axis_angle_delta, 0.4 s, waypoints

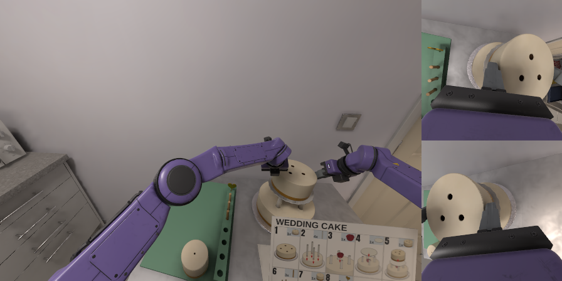R 740 -261 264, 46 33 -83, 30 -93 -20, 0. L 707 -79 267, 54 -14 -83, 6 -98 21, 0. Base. Camera 141 26 720, 82 27 -50, 31 -95 0

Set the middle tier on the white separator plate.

right position: -0.1 0.8 -0.1; rotation: 0.94 -0.20 0.29 1.5
left position: -0.2 -0.5 -0.3; rotation: -0.65 -0.54 -0.53 1.5
base: 0.0 0.0 0.0
